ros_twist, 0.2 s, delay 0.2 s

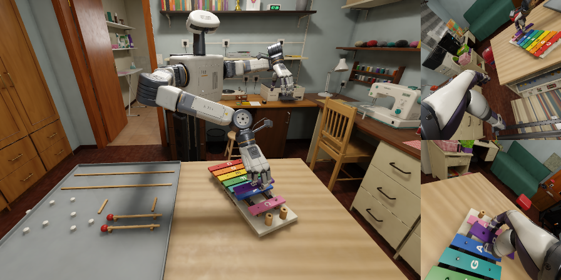R 675 -280 104, 3 11 -99, 90 -43 -2, 26, tips 15 27 124, 23 67 125, 7 67 125, -10 43 56, -22 42 51. L 451 201 309, 0 0 -100, -88 48 0, 96, tips 15 12 123, 21 -106 124, 4 -106 125, -13 -107 122, -28 -104 102. Base. Camera 935 -762 533, -65 62 -45, 69 72 -1

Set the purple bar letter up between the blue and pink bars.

right_twist: {linear: {x: 0.008, y: 0.004, z: -0.049}, angular: {x: 0.03, y: -0.01, z: 0.02}}
right_gripper: {position: 0.011}
right_thumb: {thumb_x: 0.000, thumb_y: 0.000, thumb_z: 0.000}
right_index: {index_x: 0.000, index_y: 0.000, index_z: 0.000}
right_middle: {middle_x: 0.000, middle_y: 0.000, middle_z: 0.000}
right_ring: {ring_x: 0.000, ring_y: 0.000, ring_z: 0.000}
right_little: {little_x: 0.000, little_y: 0.000, little_z: 0.000}
left_twist: {linear: {x: 0.000, y: 0.000, z: 0.000}, angular: {x: 0.00, y: 0.00, z: 0.00}}
left_gripper: {position: 0.096}
left_thumb: {thumb_x: 0.000, thumb_y: 0.000, thumb_z: 0.000}
left_index: {index_x: 0.000, index_y: 0.000, index_z: 0.000}
left_middle: {middle_x: 0.000, middle_y: 0.000, middle_z: 0.000}
left_ring: {ring_x: 0.000, ring_y: 0.000, ring_z: 0.000}
left_little: {little_x: 0.000, little_y: 0.000, little_z: 0.000}
cmd_vel: {linear: {x: 0.000, y: 0.000}, angular: {z: 0.00}}
